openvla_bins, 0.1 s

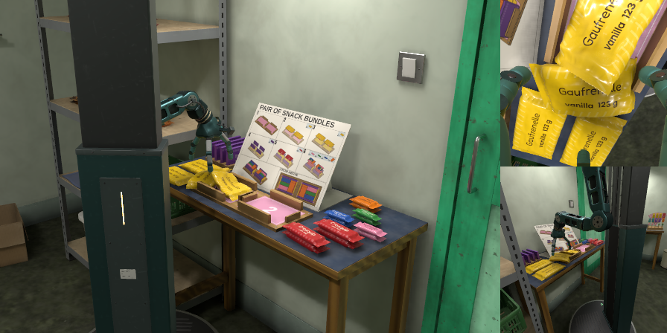R -136 -23 1899, 6 92 38, -86 24 -45, 142, tips 0 -74 155, 66 38 152, -76 44 151. Base. Camera 730, 1 -94 -34

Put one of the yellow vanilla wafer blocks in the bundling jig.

129 129 128 128 129 129 241 128 130 129 128 128 128 128 128 128 128 128 128
